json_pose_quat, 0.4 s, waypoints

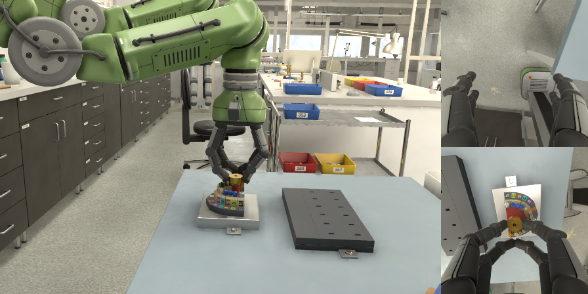R 506 -98 76, 0 0 -100, -98 21 0, 19, tips 18 -17 146, 18 18 146, -18 6 142, -18 -5 143. L 453 333 157, 0 0 -100, 0 -100 0, 126, tips 18 74 147, 18 -74 147, -18 -74 147, -18 74 147. Base. Camera 413 -821 298, 8 97 -24, 100 -8 2
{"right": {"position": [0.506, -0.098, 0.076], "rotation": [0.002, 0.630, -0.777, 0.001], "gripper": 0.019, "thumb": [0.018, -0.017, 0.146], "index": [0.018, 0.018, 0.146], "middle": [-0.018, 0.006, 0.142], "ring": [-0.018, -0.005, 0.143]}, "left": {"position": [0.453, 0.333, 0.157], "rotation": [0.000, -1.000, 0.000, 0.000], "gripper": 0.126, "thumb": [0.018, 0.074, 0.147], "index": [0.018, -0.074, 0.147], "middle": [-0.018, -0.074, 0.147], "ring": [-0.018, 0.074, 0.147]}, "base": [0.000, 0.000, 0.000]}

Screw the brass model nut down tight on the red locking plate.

{"right": {"position": [0.519, -0.108, 0.075], "rotation": [0.001, 0.213, -0.977, 0.001], "gripper": 0.004, "thumb": [0.018, 0.002, 0.138], "index": [0.018, -0.008, 0.134], "middle": [-0.018, -0.008, 0.135], "ring": [-0.018, 0.008, 0.136]}, "left": {"position": [0.453, 0.332, 0.157]}}
